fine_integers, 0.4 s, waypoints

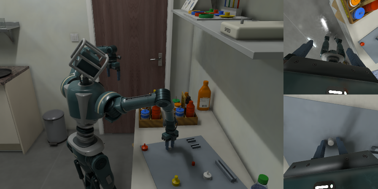R 367 -421 31, 0 0 -100, 98 -18 0, 36. L 334 114 415, 0 0 -100, 0 -100 0, 110. Base. Camera -642 -1172 982, 64 65 -41, 71 -71 -1
36710,-42063,3052,24102,20097,-12,3589,33391,11387,41482,31412,0,3,11000,0,0,0

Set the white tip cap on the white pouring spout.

36720,-42037,2794,24100,20091,16,3589,33372,11403,41484,31411,0,1,11000,14,11,0
